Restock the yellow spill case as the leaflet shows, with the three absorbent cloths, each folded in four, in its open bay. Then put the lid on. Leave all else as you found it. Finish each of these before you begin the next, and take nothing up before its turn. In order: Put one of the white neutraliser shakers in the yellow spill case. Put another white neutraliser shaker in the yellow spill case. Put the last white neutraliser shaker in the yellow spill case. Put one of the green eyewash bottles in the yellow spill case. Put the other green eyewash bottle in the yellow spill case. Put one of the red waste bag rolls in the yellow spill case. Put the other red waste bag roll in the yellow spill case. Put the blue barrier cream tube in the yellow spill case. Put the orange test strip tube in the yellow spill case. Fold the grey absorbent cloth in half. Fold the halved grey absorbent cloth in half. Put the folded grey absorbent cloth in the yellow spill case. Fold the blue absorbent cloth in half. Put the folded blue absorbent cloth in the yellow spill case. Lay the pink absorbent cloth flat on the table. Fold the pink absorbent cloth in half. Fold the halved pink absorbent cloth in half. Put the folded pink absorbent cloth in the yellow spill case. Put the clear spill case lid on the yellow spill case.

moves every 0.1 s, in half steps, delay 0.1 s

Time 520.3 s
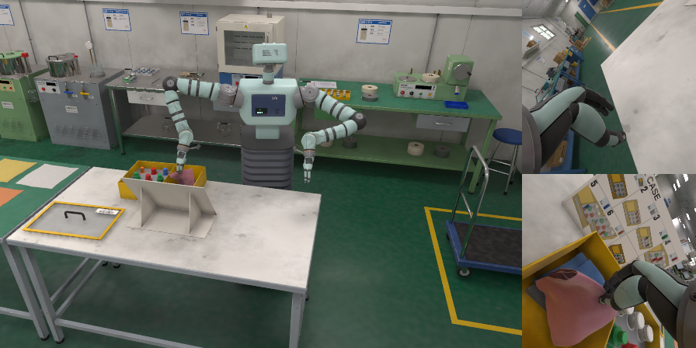C529 R389771730485598512482509402000t511532604i517544603m506547604e379662778 L560760697500600500504500600040t512487604i518434605m503434605e630699744

R496514473506500499500e501516469
R497516475508500498500e501516469
R495518476508500498500e501520471
R496520478505500497500e502520472
R497520479505500497500e502518472
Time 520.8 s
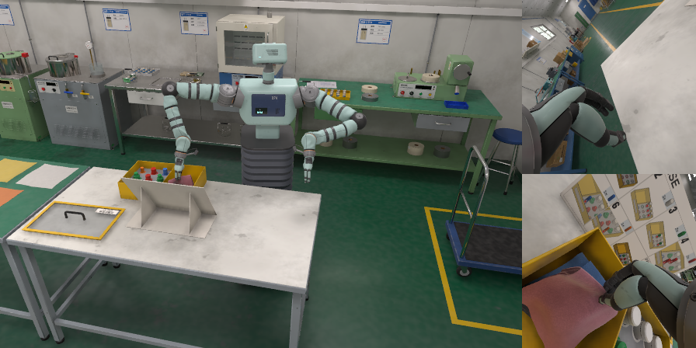C529 R388777722487597519483517403000t511532604i517544603m506547604e379666770 L560760697500600500504500600040t512487604i518434605m503434605e630699744

R497520479507500497500e505518469
R497522479507500497500
R498522481507500497500
R498514486507502497500
R497512490505502497500
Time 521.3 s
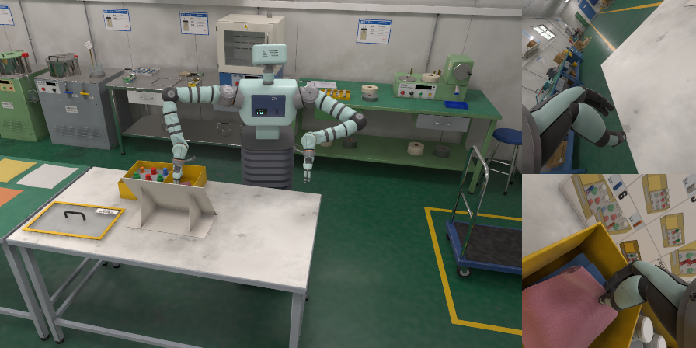C529 R387783717491596526483524405000t511532604i517544603m506546603e381671761 L560760697500600500504500600040t512487604i518434605m503434605e631699744

R499506494
R502502499502500499500
hold
R501496502
hold
